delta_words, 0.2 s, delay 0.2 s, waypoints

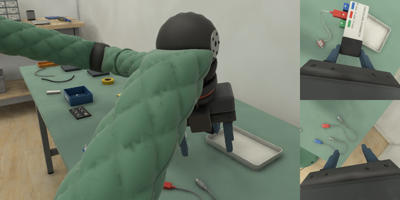R 104 282 434, 25 95 20, 96 -22 -15, 70. L 165 391 714, 30 87 40, 80 1 -60, 57. Camera 500, 0 40 92, 100 0 0

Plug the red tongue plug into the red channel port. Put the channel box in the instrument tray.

R left 27 up 4 near 44 tipnear 3 cw 1 tipright 1 L right 33 down 5 near 1 ccw 13 close 10
